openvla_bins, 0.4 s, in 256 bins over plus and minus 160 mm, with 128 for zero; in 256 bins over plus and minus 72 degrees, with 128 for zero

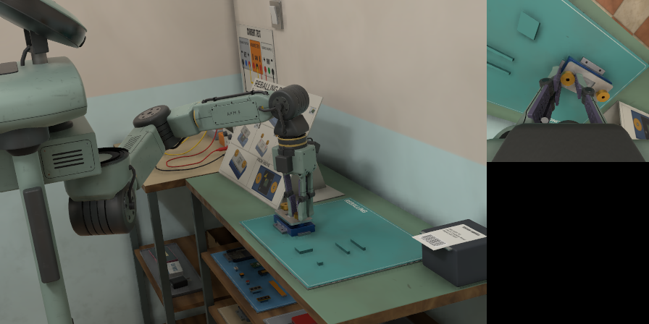R 125 106 1687, 11 96 28, -75 -11 66, 24. Camera 638, -11 -96 -27

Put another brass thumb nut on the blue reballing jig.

128 128 128 138 212 152 73
